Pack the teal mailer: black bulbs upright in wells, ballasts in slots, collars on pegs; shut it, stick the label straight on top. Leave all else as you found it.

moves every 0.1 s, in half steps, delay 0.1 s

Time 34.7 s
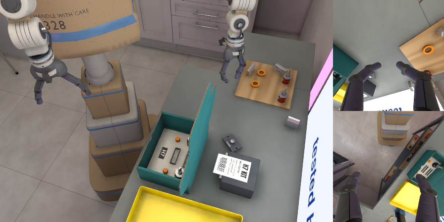C553 R410661387500600500598500518126t500426646i500574647e358585394 L552714448499597477585512551035t500526646i500475646e545618510

L594506555512496498500
L598506555512498496500
L600508554511498494500
L598508553511496492500
L596508553511496492500
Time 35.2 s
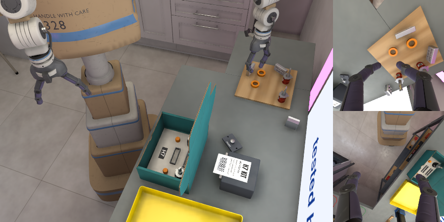C553 R411661387500600500598500518126t500426646i500574647e358585394 L579716463501599487584506554035t500526646i500475646e546617507

L598508555511496492500
L594508553509496490500
L585510549508498488500
L561510537507498491500
L539512526505498493500
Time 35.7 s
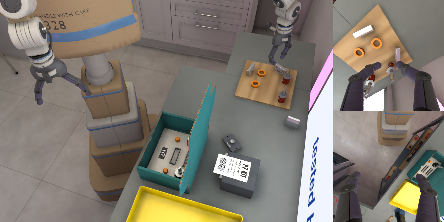C553 R411661387500600500598500518126t500426646i500574647e358585394 L604720476508600495582496557035t500526646i500475646e550621494

L523508518
L514504512501500496500
L507500507
L503500506
hold
